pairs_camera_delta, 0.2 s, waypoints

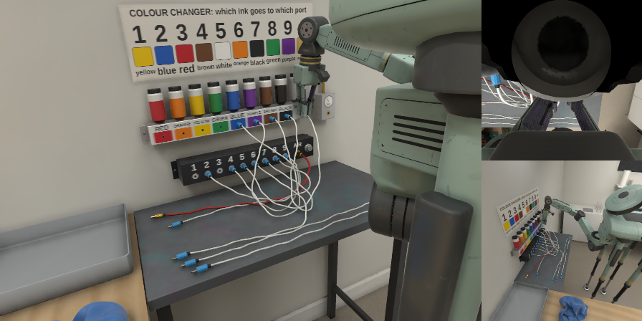R 214 -166 940, 1 87 49, 91 -20 35, 12. Base. Camera 416, -8 -94 -33

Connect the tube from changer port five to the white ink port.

position x=+0 y=+1 z=-2 rotation rx=-0.4 ry=+0.0 rz=+0.0 grip=+12 | base forward=+0 left=+0 turn_left=+0.0
